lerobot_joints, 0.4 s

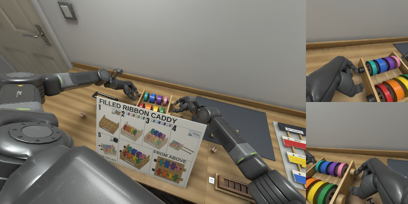R joints 48 -1 -67 54 62 -27 37, 524 189 59, -19 69 -70, 96 27 0, 22, tips 15 21 125, 15 72 125, 6 44 74, -10 40 66, -21 39 59. L joints 42 71 -70 74 126 -33 4, 464 420 65, -3 -68 -73, -94 -24 26, 20, tips 15 -23 125, 15 -73 126, 7 -43 74, -10 -40 66, -21 -39 59. Torso joints 381. Base. Head 32 50. Camera 58 45 668, 54 34 -77, 53 -85 0
{"right_j1.pos": 47.8, "right_j2.pos": -0.7, "right_j3.pos": -66.7, "right_j4.pos": 53.6, "right_j5.pos": 62.4, "right_j6.pos": -26.5, "right_j7.pos": 36.6, "right_grip.pos": 23, "right_thumb_x.pos": 15.1, "right_thumb_y.pos": 21.2, "right_thumb_z.pos": 124.8, "right_index_x.pos": 15.3, "right_index_y.pos": 72.3, "right_index_z.pos": 125.1, "right_middle_x.pos": 6.4, "right_middle_y.pos": 43.5, "right_middle_z.pos": 74.3, "right_ring_x.pos": -10.1, "right_ring_y.pos": 40.2, "right_ring_z.pos": 66.0, "right_little_x.pos": -21.1, "right_little_y.pos": 39.0, "right_little_z.pos": 59.3, "left_j1.pos": 42.2, "left_j2.pos": 70.7, "left_j3.pos": -69.6, "left_j4.pos": 73.9, "left_j5.pos": 126.3, "left_j6.pos": -32.8, "left_j7.pos": 3.6, "left_grip.pos": 21, "left_thumb_x.pos": 14.9, "left_thumb_y.pos": -23.0, "left_thumb_z.pos": 124.5, "left_index_x.pos": 14.5, "left_index_y.pos": -72.9, "left_index_z.pos": 125.9, "left_middle_x.pos": 6.7, "left_middle_y.pos": -43.4, "left_middle_z.pos": 73.8, "left_ring_x.pos": -9.5, "left_ring_y.pos": -40.0, "left_ring_z.pos": 65.6, "left_little_x.pos": -21.2, "left_little_y.pos": -39.4, "left_little_z.pos": 59.2, "t1.pos": 380.8, "forward.pos": 0.0, "left.pos": 0.0, "turn_left.pos": 0.0, "pan.pos": 32.1, "tilt.pos": 50.0}

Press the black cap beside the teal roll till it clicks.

{"right_j1.pos": 47.8, "right_j2.pos": -0.7, "right_j3.pos": -66.7, "right_j4.pos": 53.6, "right_j5.pos": 62.3, "right_j6.pos": -26.5, "right_j7.pos": 36.7, "right_grip.pos": 22, "right_thumb_x.pos": 15.2, "right_thumb_y.pos": 21.3, "right_thumb_z.pos": 124.8, "right_index_x.pos": 14.9, "right_index_y.pos": 71.9, "right_index_z.pos": 124.9, "right_middle_x.pos": 6.4, "right_middle_y.pos": 43.6, "right_middle_z.pos": 74.4, "right_ring_x.pos": -10.1, "right_ring_y.pos": 40.3, "right_ring_z.pos": 65.5, "right_little_x.pos": -20.8, "right_little_y.pos": 39.1, "right_little_z.pos": 59.5, "left_j1.pos": 45.2, "left_j2.pos": 66.0, "left_j3.pos": -70.3, "left_j4.pos": 68.8, "left_j5.pos": 122.8, "left_j6.pos": -34.0, "left_j7.pos": 6.6, "left_grip.pos": 20, "left_thumb_x.pos": 14.8, "left_thumb_y.pos": -22.9, "left_thumb_z.pos": 124.1, "left_index_x.pos": 14.6, "left_index_y.pos": -71.3, "left_index_z.pos": 125.9, "left_middle_x.pos": 6.6, "left_middle_y.pos": -43.4, "left_middle_z.pos": 73.7, "left_ring_x.pos": -9.6, "left_ring_y.pos": -40.1, "left_ring_z.pos": 65.4, "left_little_x.pos": -21.0, "left_little_y.pos": -39.3, "left_little_z.pos": 59.6, "t1.pos": 380.8, "forward.pos": 0.0, "left.pos": 0.0, "turn_left.pos": 0.0, "pan.pos": 32.0, "tilt.pos": 50.0}
